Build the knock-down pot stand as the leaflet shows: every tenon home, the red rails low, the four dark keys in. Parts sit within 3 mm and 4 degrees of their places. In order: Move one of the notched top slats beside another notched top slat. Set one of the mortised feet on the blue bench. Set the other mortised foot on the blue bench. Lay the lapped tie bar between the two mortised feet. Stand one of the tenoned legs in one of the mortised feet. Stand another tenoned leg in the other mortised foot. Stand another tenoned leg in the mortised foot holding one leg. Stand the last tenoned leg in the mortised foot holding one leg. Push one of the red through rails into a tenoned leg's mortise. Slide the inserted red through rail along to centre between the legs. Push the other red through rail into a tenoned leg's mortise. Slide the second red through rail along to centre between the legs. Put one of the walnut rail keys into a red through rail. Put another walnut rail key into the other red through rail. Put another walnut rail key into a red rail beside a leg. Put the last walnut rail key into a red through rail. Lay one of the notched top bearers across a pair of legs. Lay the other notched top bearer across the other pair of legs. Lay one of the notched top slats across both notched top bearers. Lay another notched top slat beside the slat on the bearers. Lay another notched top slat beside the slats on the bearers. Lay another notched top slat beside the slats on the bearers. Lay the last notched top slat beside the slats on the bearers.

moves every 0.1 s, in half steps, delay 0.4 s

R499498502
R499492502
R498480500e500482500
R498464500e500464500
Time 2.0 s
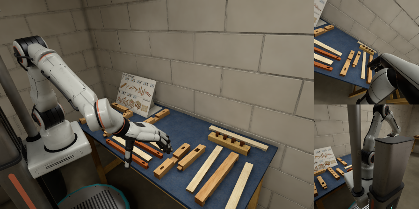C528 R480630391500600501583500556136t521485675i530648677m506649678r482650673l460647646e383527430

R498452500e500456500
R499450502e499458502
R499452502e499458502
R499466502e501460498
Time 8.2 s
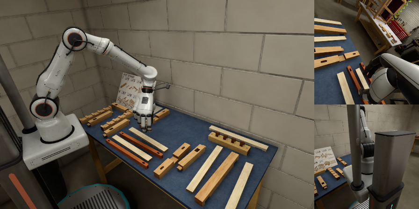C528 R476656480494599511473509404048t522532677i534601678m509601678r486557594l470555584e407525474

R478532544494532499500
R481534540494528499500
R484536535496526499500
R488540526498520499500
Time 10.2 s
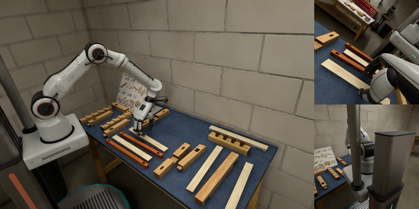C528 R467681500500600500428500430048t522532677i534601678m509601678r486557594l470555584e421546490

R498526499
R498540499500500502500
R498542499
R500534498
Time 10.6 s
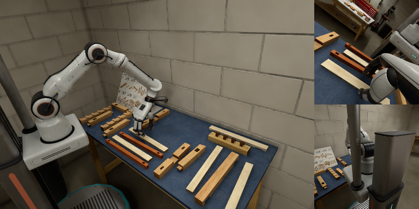C528 R467680500500600500428500430048t522532677i534601678m509601678r486557594l470555584e421546490

R500528498
R498518500
R498508500
hold
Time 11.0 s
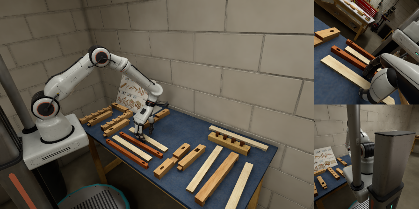C528 R466689500499600499428499430048t522532677i534601678m509601678r486557594l470555584e423551491

hold
Rt500503500i500498500m500498500
Rt500508500i500492500m500492500
Rt500512500i500488500m500488500
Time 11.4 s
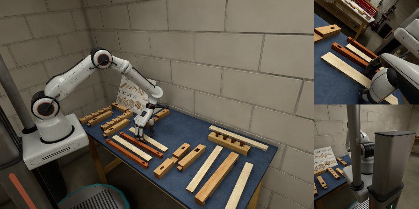C528 R466692500499600500428499430048t522532677i534601678m509601678r486557594l470555584e425554492

R500498498t500511500i500488500m500488500
Rt500505498i499499499m500500499r500500499
Rt502520493i498494497m500495496r500500496l500501497
Rt503533487i497488495m499489493l501500496
Rt503532489i498485495m499486494r500500496l501501496
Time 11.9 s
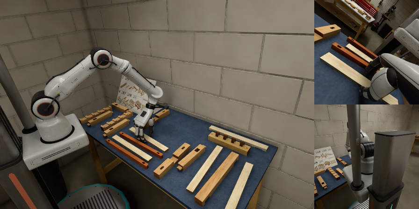C528 R466692500499600500428499430033t522539677i534593679m509593679r486557594l470555584e425554492

Rt503532489i498480494m499482493r500500496l501501496
Rr500500496
Rr500501496l500501497
R498494499i497482495r500501496l500501497
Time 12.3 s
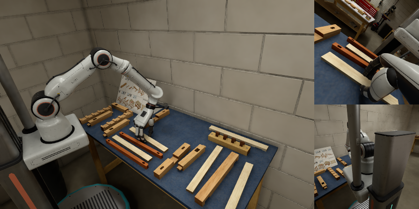C528 R467692500499600500428499430030t522543675i533595678m509594677r486557590l470556581e425554492

R498476499
R497456497t503533488r500501496l500501497
R485444489
R468442477500498500500
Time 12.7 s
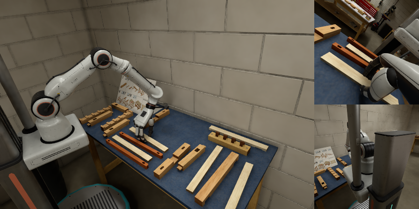C528 R466692500499600500428499430030t522542676i534593678m509593677r486557585l470558577e425554492

R453452466r499502498l500501499
R440464456498498500500
R436476453498496500500
R438484455498496500500
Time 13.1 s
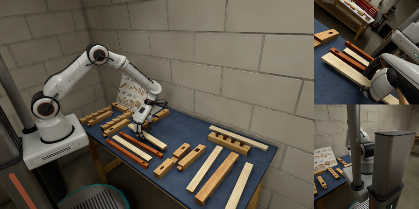C528 R464683499500600500429500430030t522543676i533594678m509593677r486558581l469559573e422548490

R443492458499496502500
R446500461499496502500
R458514471
R471528480r500502499
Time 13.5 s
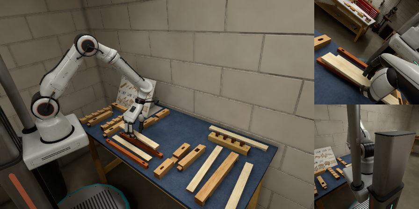C528 R452676490501600500431501428030t522543676i533594678m509593677r486560580l469560573e413534485

R488534491
R495534497
R500520498
hold
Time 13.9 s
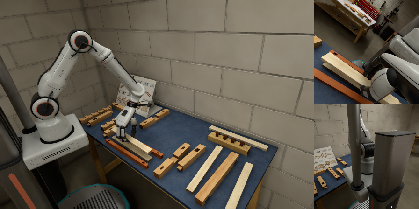C528 R442678483500600500432500426030t522543676i533594678m509593677r486560580l469560573e409529482

hold
hold
hold
R498502500500498498500
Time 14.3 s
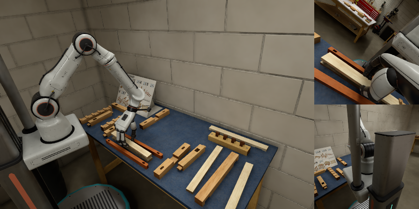C528 R441685482500600499432499427030t522543676i533594678m509593677r486561579l469560572e412533484

R498506500498498499500
R498510499
R500510498498500500500t502532489
R500510498
R500508498
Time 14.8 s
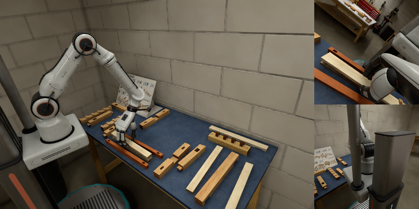C528 R441685482500600499433500426030t522543676i533594678m509593677r486561579l469560572e412533484

R498508499
R498508499
hold
R500498498
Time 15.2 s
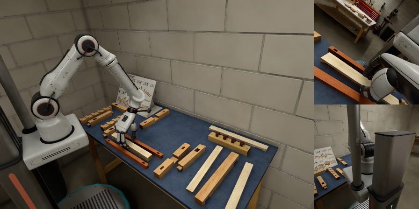C528 R441687482500600498433498426030t521542676i533593678m509593677r486561579l469560572e414535485

hold
hold
hold
hold
hold
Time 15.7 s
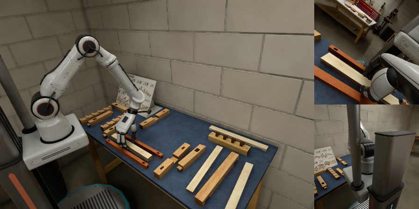C528 R441689482500600498433498426030t521542676i533593678m509593677r486561579l469560572e414536486

Rt502523493i499487496m500488496
Rt500507498i500496499m500496499
Rt500499500i500501500m500501500
Rt500499500i499502500m500501500
Rt500499500i499502500m500502500
Rt500499500i500502500m500502500
Rt500493500i500505500m500506500r500499502l500499502
Rt500492500i501504500r500498506l501497504
Rt500492500m500502500r500495507l501497508
Rt501495501m500501501r500498508l500499505
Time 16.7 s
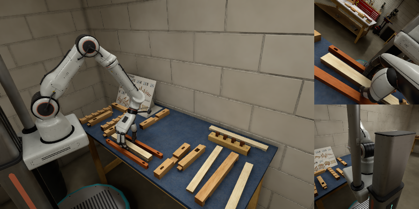C528 R441689482500600498433498426035t521539676i532596678m509596677r486561579l469560572e414536486

Rl500500504
Rr500501505l501500502
Rr500500503l501500502
Rt500501500r500500503l500500502
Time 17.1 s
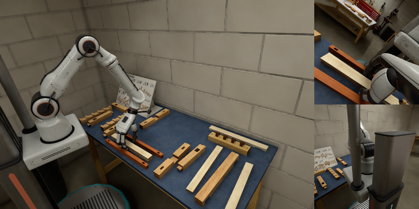C528 R441689482500600498433498426047t521532676i533600678m509600677r486557586l469557579e414536486

Rr500499502l500500502
R498494500t500502500
R498472500m500501500r500500501l501499501
R500448502500496500500l501499501
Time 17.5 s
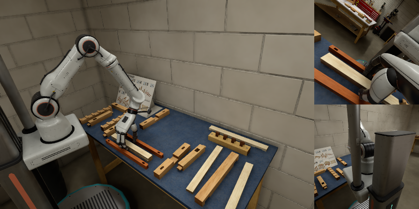C528 R441689482500600498433498426048t522530677i533600678m509600678r486558592l469557582e414536486

R508442517500486500500
R516452533500476500500
R523470546500470500500m500499500
R527484553500464500500
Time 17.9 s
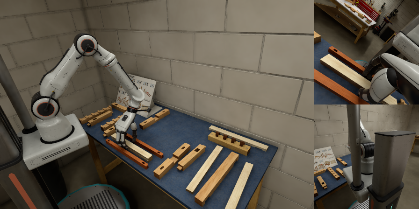C528 R441685482500600498433499426047t522532677i533600678m509601678r486557594l470556584e413534485

R528494557500462500500
R525498556500464500500
R525498556502464500500
R528498557502462500500
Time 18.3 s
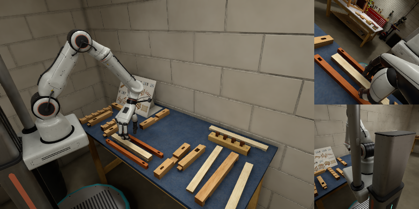C528 R445676490500600499448499415047t522532677i533600678m509600678r486557594l470556584e407529486

R528500557500462500500
R526500558500464500500
R526498558501464498500
R526496558503464497500
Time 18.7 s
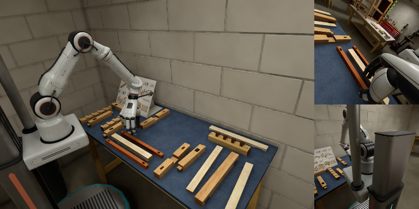C528 R451675502500600499474499403046t522532677i533600678m509600678r486557594l470556584e405532493

R528494559502464500500
R528492559502464500500
R526490558501464498500
R526486558503462497500
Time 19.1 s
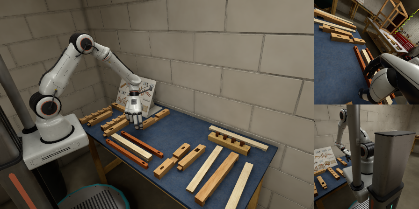C528 R457675515500600498502498400046t522532677i533600678m509600678r486557594l470556584e403535499

R528486559502462500500
R528486559502464500500
R525488556502466500500
R523490552501466498500
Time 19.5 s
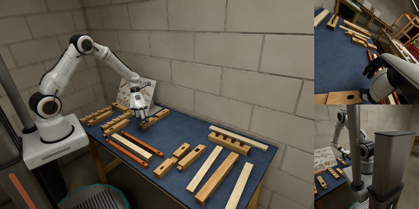C528 R463674528500600499529499404046t522532677i533600678m509600678r486557594l470556584e401537504

R521496546501470498500
R518504543504474499500
R513518530502480500500
R508530519501486498500
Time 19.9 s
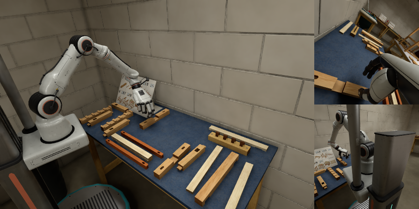C528 R469671541499600499554500416046t522532677i533600678m509600678r486557594l470556584e399538506

R503538505
R500536500
R499522496502500500500
hold
